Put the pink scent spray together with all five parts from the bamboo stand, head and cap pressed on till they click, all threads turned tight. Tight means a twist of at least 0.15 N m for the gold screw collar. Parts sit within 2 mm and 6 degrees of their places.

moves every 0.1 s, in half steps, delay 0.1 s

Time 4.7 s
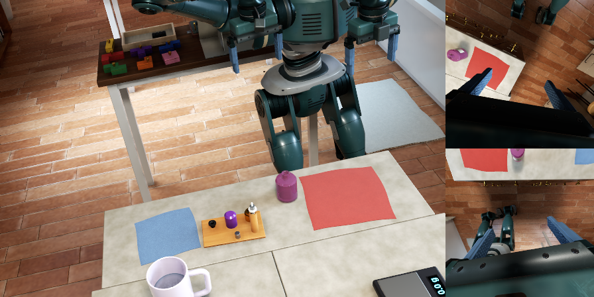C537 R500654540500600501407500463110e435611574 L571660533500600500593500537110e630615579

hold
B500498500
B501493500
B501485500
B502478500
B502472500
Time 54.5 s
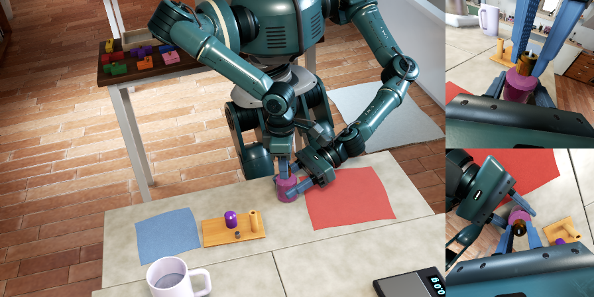C537 R509706492500600500482500402027e454610522 L506715489411526461460500592054e601689569

R500500500500498498508e492506498
Re494506499
hold
R500500500500492500500
R500500500498456500500
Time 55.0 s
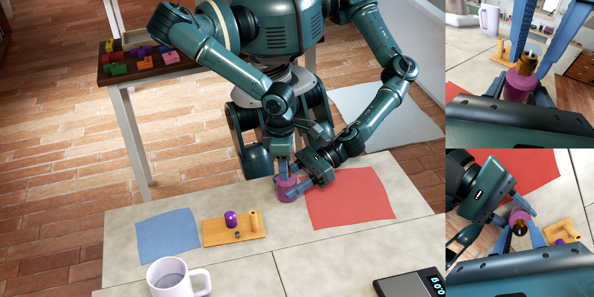C537 R509706492500600500483500401035e453611522 L506715489412526461460500592054e601689568

R500500500498416500500
R500500500500392502500e481524492
R500500500500388502500
R500500500500388500500
R500500500498388500500
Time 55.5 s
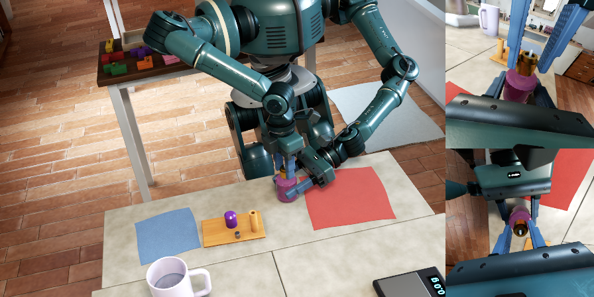C537 R509706492500600500559500419035e449615520 L506715489412526461460500592054e601689568

R498500500498388500500e485522495
R500500500498388500500
R500500500500388500500
R500500500500388502500e491518496
R500500500500388502500
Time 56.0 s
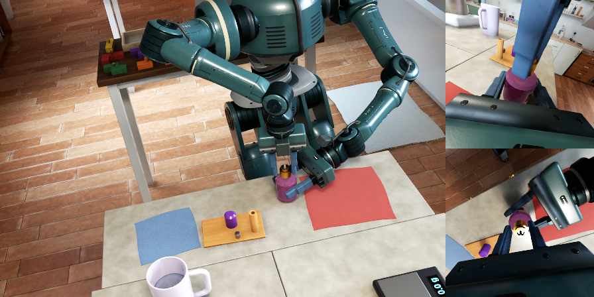C537 R509706492500600500600500507035e446620519 L506715489411526461460500592054e601689569

R500500500498388500500
R500500500498388500500
R500500500500388500500
R500500500500388500500
R500500500500388500500
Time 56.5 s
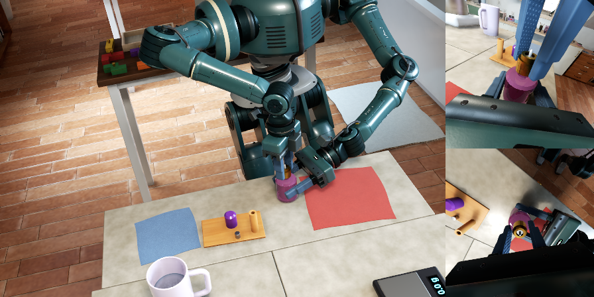C537 R509706492500600500547500588035e445623518 L506715489411526461460500592054e601689568

R500500500498388500500e504494501
R500500500498388500500
R500500500500388502500
R500500500500388502500
R500500500500388500500e504494501
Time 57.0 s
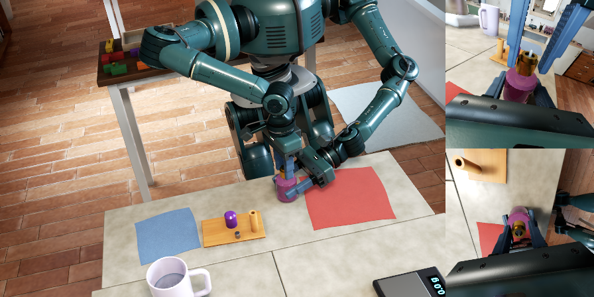C537 R509706492499600500450500587035e445623518 L506715489411526461460500592054e601689569

R500500500500388500500
R500500500498388500500
R500500500498388500500
R500500500500388500500e504494501
R500500500500388502500
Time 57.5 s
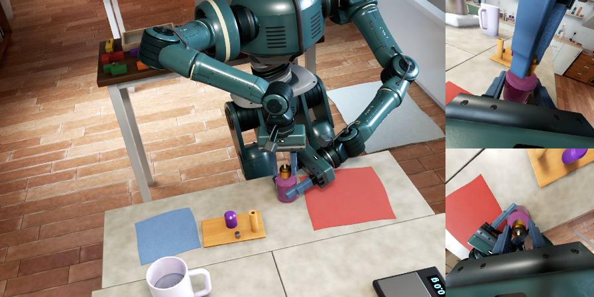C537 R509706492500600500400500504035e444623518 L506715489411526461460500592054e601689569

R500500500498388502500
R500500500500392500500
R500500500500422500500
R500500500500454500500
R500500500500480500500
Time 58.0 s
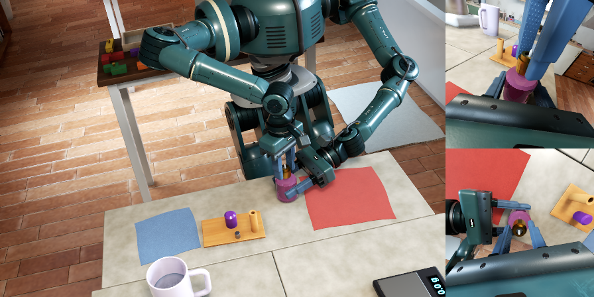C537 R509706492500600500431500427035e444624518 L506715489411526461460500592054e601689568

R500500500
hold
R500500500500500500465
hold
R500500500
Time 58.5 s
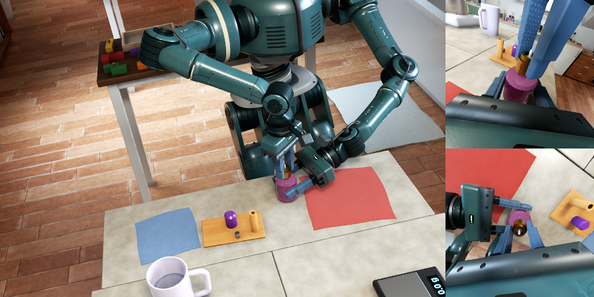C537 R509706492500600500436500423027e444624518 L506715489411526461460500592054e601689569

hold
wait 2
R500500500500546500500e500502500
R500500500500592500500
R500500500500612500500
R500500500502614500500
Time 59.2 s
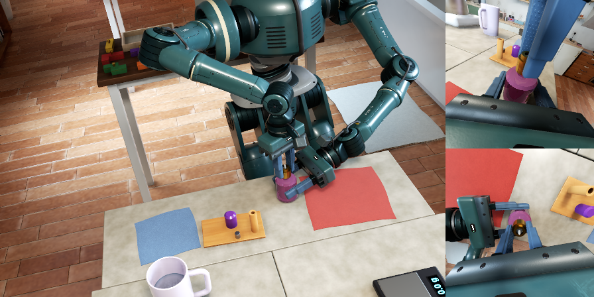C537 R509706492500600500415500447027e444623518 L506715489411526461460500592054e601689568

R498500500502614500500e506488501
R498500500500614500500
R498502500500612500500
R500502500502614500500
R500502500502614498500e509486504
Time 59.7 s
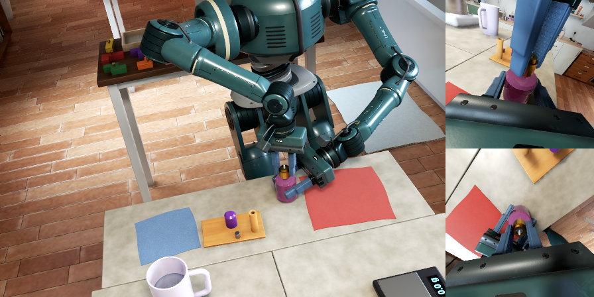C537 R509706492500600500410500544027e447619519 L506715489412526462460500592054e600689568

R498502500500614498500
R498502502500614498500
R500502502502614500500e510488502
R500502502502612500500e498502500
R498502502502614498500
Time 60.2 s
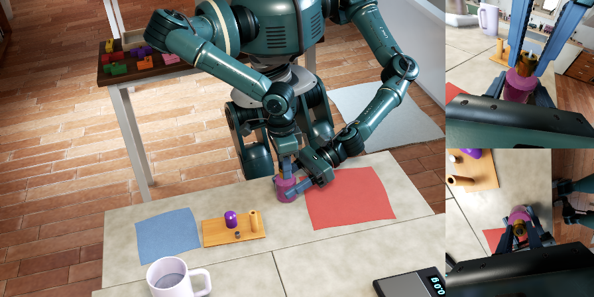C537 R509706492500600500492500600027e450615520 L506715489412527462460501592054e601689568

R498502502500614498500e496504499
R500502502502614500500
R500502502502614500500e496504499
R500502502502614498500e496504499
R500502502500614498500e496502501
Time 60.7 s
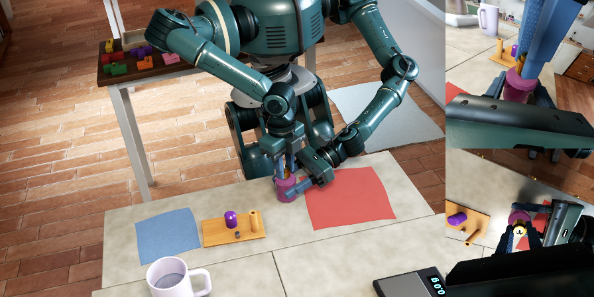C537 R509706492499600500581501559027e450615520 L506715489411526462460500592054e601689568

R500502502500614498500e496502499
R500502502502614498500
R500502502502614498500e496504499
R502502502500614498500e498504500
R502502502500614498500e496504499
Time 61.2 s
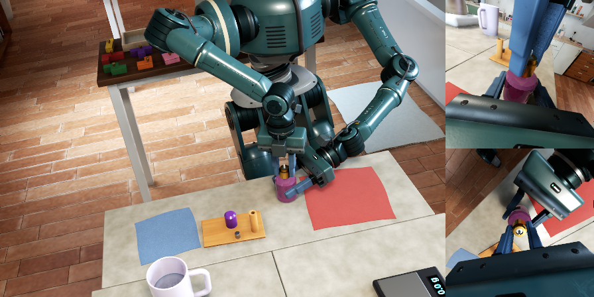C537 R509706492500600500592500461027e450615520 L506715489411526462460501592054e601689568

R502502502500612498500e498502500
R502502502500614498500
R502502500500614498500
R502502500500606498500e513482505
R502500500500568498500
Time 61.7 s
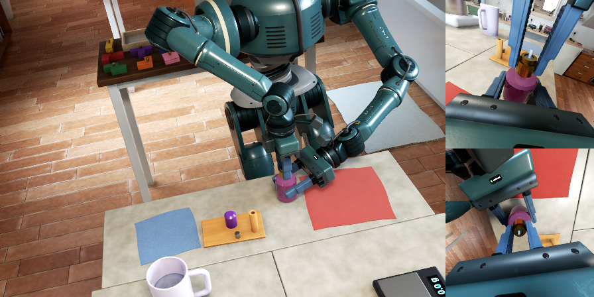C537 R509706492500600500515500401027e452613521 L506715489411526461460500592054e601689569

hold
hold
hold
R502500500500500500510
R502500500500500500508
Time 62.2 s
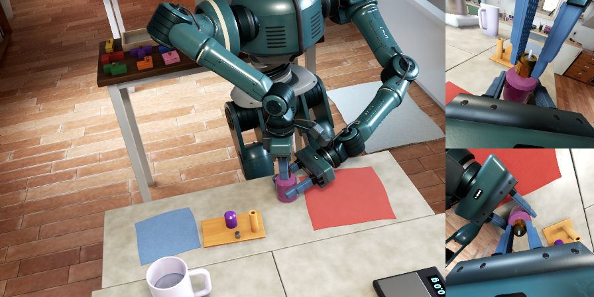C537 R509706492500600500485500401027e453611521 L506715489411526461460500592054e601689569

hold
hold
R498500500498476500500
R498500500498434500500
R500500500500402500500
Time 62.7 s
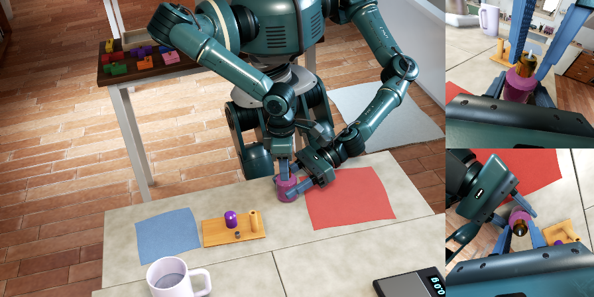C537 R509706492500600500490500400035e453612521 L506715489411526461460500592054e601689569

R500502500500392500500e483526492
R500502500500392500500
R500500500500390500500e483524494
R500498500498390500500
R498500500498390502500
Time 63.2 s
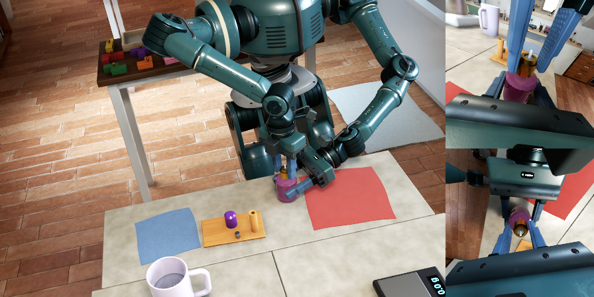C537 R509707492500600500574500433035e449617520 L506715489412526461460500592054e601689569

R500500500500390502500e489520495
R500500500500390500500
R500500500500390500500
R500500500498390500500
R500500500498390500500e493516496
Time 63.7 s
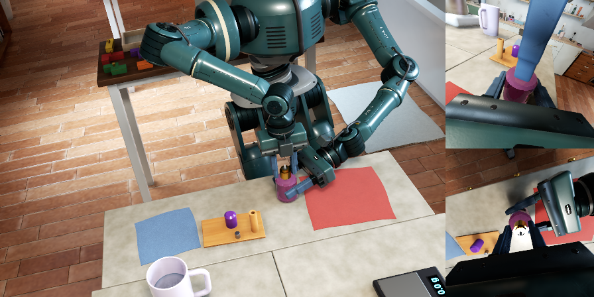C537 R509706492500600500597500525035e446621519 L506715489411526461460500592054e601689568

R500502500500390500500
R500500500500390502500e502498500
R500500500500390500500
R500500500500390500500
R500500500500390500500e500498500
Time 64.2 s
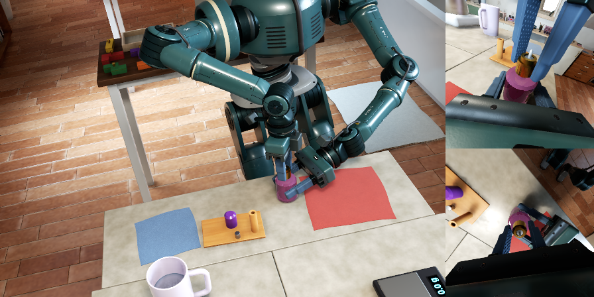C537 R509706492500600500532500595035e445623518 L506715489411526461460500592054e601689568

R500500500498408500500
R500500500498438500500
R500500500500468500500
hold
R500500500
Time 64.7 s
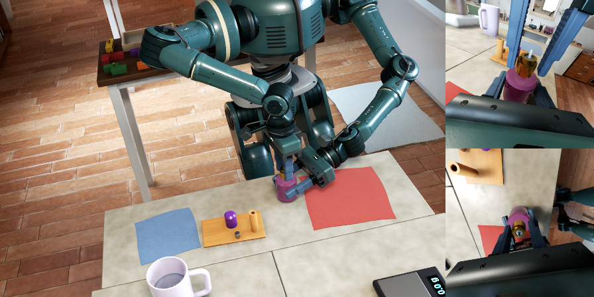C537 R509707492500600500465500594035e445623518 L506715489411526461460500592054e601689568

hold
R500500500500500500465
R500500500
hold
hold
hold
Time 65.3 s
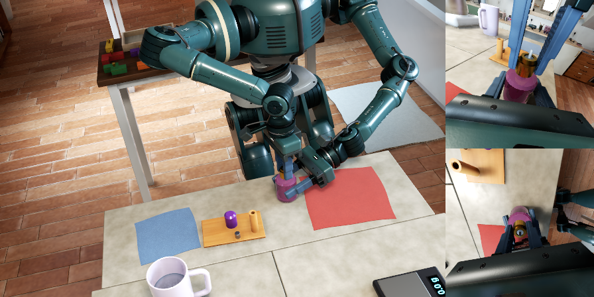C537 R509706492500600500464500593027e445623518 L506715489411526462460500592054e601689569

hold
R500500502500524500500
R500500502500568500500
R500500502502600500500
R500500500502610500500
R500500500502612500500
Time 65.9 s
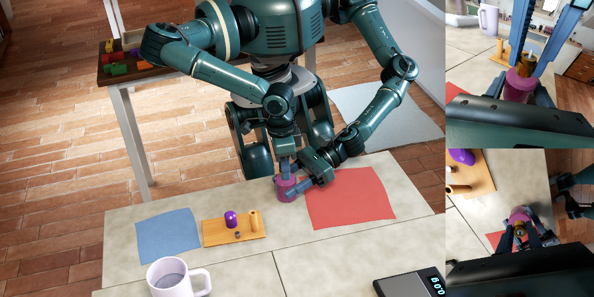C537 R509707492500600500503500600027e446621519 L506715489411526462460500592054e601689569

R500500500500612500500e507486504
R500500500500612498500
R500500502502612498500
R500502500502612498500
R500502500502612500500e510488502
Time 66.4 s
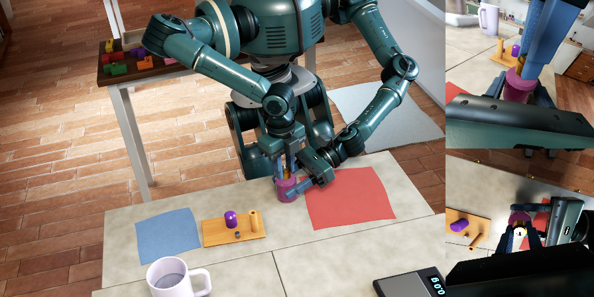C537 R509707492500600500586500551027e449616520 L506715489412527462460500592054e601689568

R500502500502612500500e500500500
R500502500500612498500e498502500
R500500502500594498500e494506499
R500500500500562498500
R498500500500532498500
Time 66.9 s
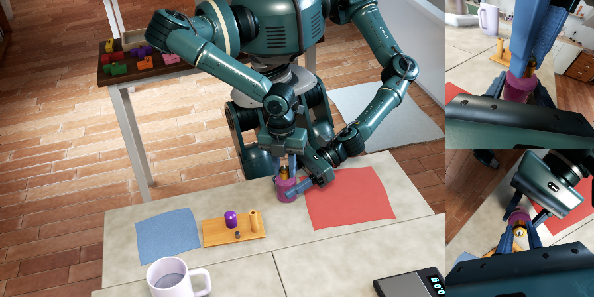C537 R509707492500600500591500459027e450615520 L506715489411526462461501592054e601689568

R498500500500516500500
hold
hold
R500500500500504500512
hold
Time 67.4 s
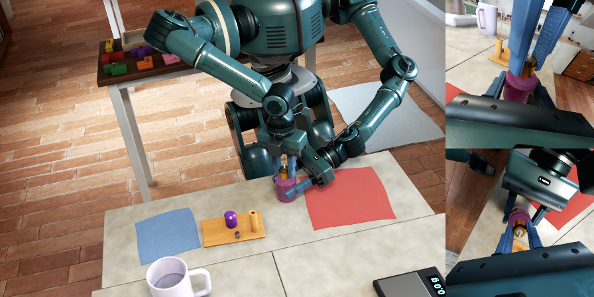C537 R509707492500600500585500447027e450615520 L506715489411526463462500592054e600689568

hold
hold
R500498500
R500482500500498500500e491500504
R498460500
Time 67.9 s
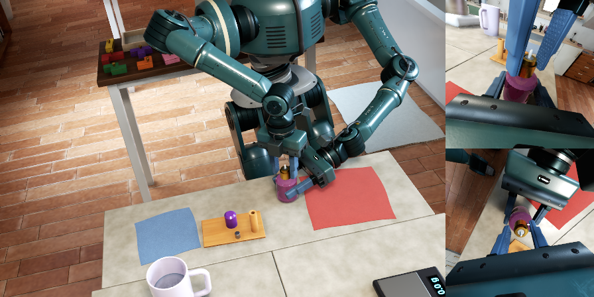C537 R509707492500600500584500446039e450615520 L506715489412526461460500592054e601689569

R492434492500496500500
R480420479500494500486
R460436459500492500500
R439466440500492500500
R427498429500492500500e466528499
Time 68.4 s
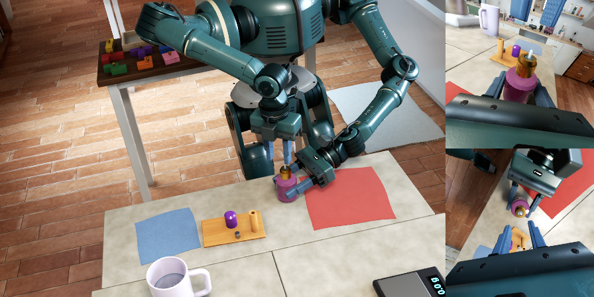C537 R505691487500600500586500450030e444611524 L506715489412526461460500592054e601689568

R426518427500492500500
R426530427500494500500
R428534427500494502500
R433548432500494502500
R443562443498494500500
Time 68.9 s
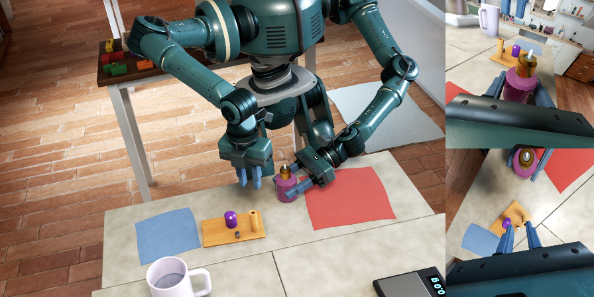C537 R486695469500600501589500455025e439619523 L506715489411526461460500592054e601689569

R459576460
R477578475
R490564488
R497544495
R500524500e510504494
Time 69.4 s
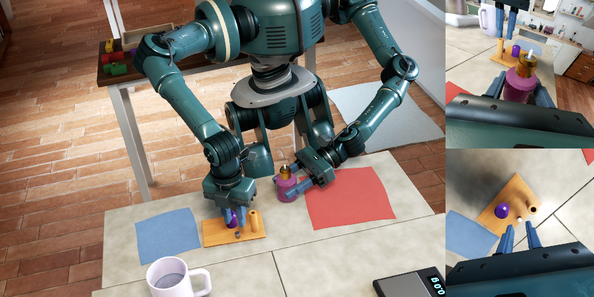C537 R477713459500600500591500458025e441629518 L506715489411526461460500592054e601689569

R502512500e511496496
hold
hold
R500500500
hold
hold
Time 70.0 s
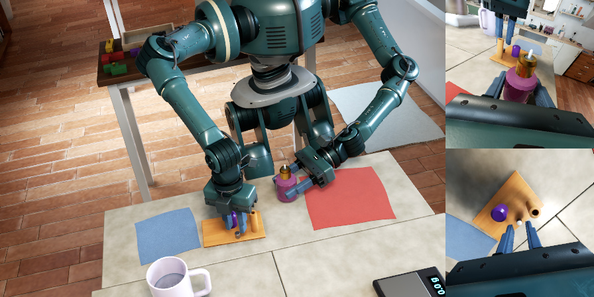C537 R477717459500600500591499458025e442629518 L506715489411526461460500592054e601689568

R500516502e511498494
R500530502e525496489
R500534500e529496490
R500526500e526494491
R500514500e515496495
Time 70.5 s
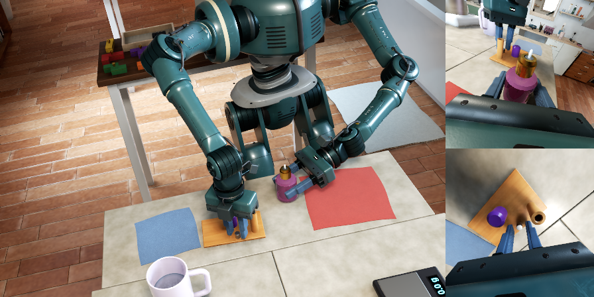C537 R477722459500600500591500458025e446628516 L506715489411526461460500592054e601689568

R500504500500500502500e507500497
hold
R500500500500500500475
hold
hold
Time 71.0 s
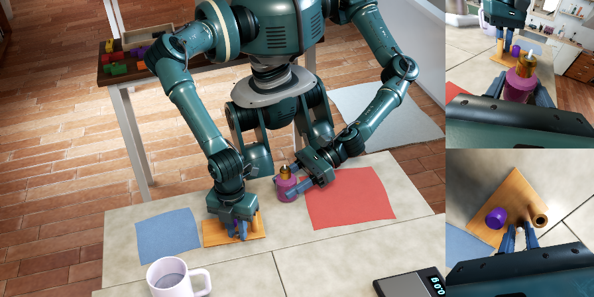C537 R477723459500600500591500458015e448628516 L506715489411526461460500592054e601689568

hold
hold
hold
R500482500
R500460500
R505432505
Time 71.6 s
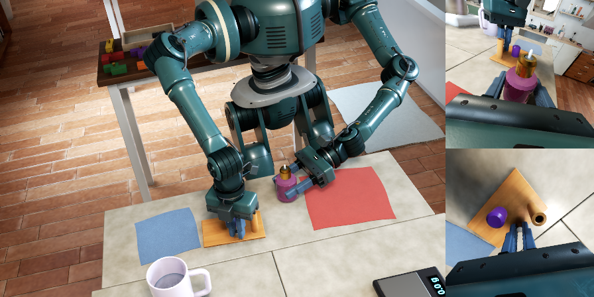C537 R477721459500600500591500458012e448627516 L506715489411526461460500592054e601689568

R512414513
R524406524
R535412536502500500500e486454526
R549426549e485464523
R559440558e488474520
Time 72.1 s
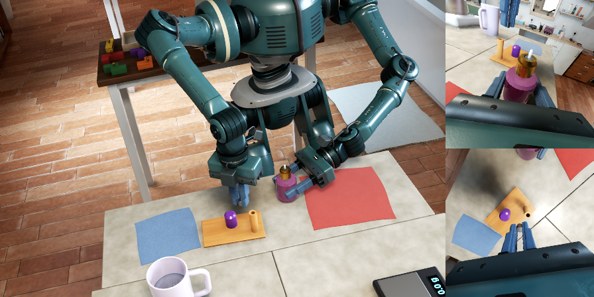C537 R482699465500600500591500458012e445615522 L506715489411526461460500592054e601689569

R568456566e495478515
R571470571e498486510
R572478573e507488506
R573484571e512492501
R564502563e514504491
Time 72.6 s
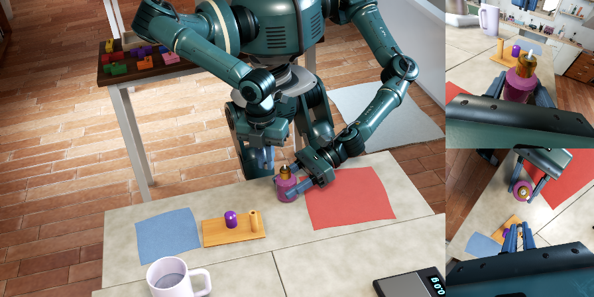C537 R500690483500600500591500458012e443610526 L506715489411526461460500592054e601689568

R552524552
R532536532
R514532511
R502522500
R498512500
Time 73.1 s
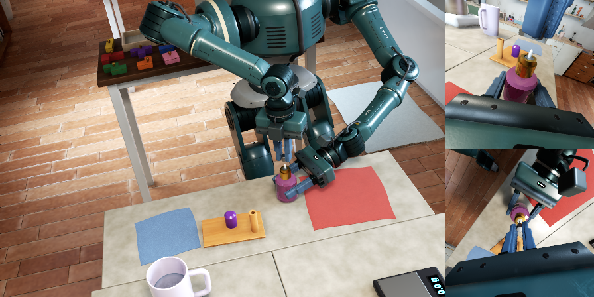C537 R510695492500600500591500458012e448610523 L506715489411526461460500592054e601689568

R498506500
hold
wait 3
R500502500
R500506498
R500510498
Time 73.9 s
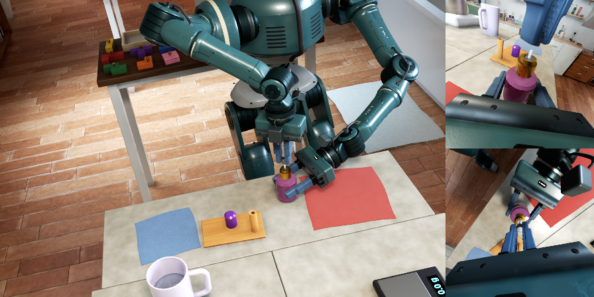C537 R509697492500600500591500458012e448611523 L506715489411526461460500592054e601689569

R500510500
R500510500
R500508500
R500510500
R500512500
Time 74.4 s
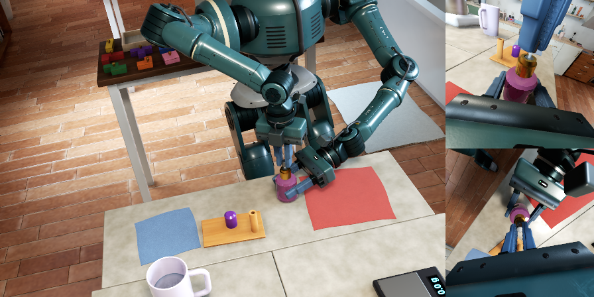C537 R509699492500600500591500458012e449612522 L506715489411526461460500592054e601689569

R500516500
R498518500
R498520500
R498520500
R498522500
